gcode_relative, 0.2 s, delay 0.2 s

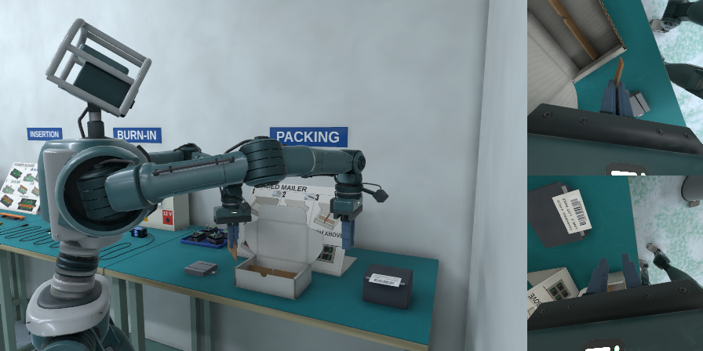R 612 -230 190, 0 0 -100, -75 -66 0, 24. L 400 84 118, 0 -1 -100, -100 6 0, 2. Base. Camera 67 -1016 493, 37 92 -14, 93 -37 -1

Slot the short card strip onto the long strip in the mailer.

T2 G91 G1 X31.3 Y-32.2 Z-1.9 A0.1 B0.0 C-15.9 S3.5
